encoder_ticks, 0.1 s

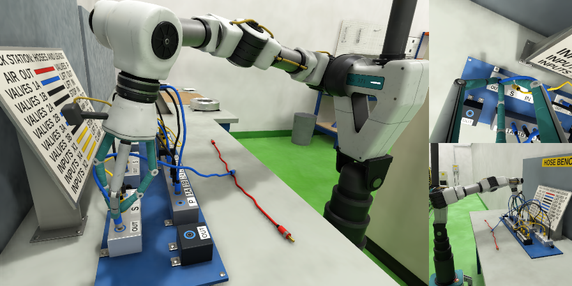R joints 109 -12 -117 31 -68 79 -41, 731 143 91, 21 -4 -98, -15 -99 1, 6, tips 0 -13 197, 6 5 197, -5 5 197. Torso joints 280. Base. Camera 682 523 354, -29 -89 -35, -96 29 6
3289,1915,722,2405,1272,2949,1579,6,0,-13,197,6,5,197,-5,5,197,280,0,0,2048

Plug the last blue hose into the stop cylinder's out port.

3250,1869,733,2258,1306,3016,1449,5,0,-12,197,7,2,196,-4,4,197,280,0,0,2048
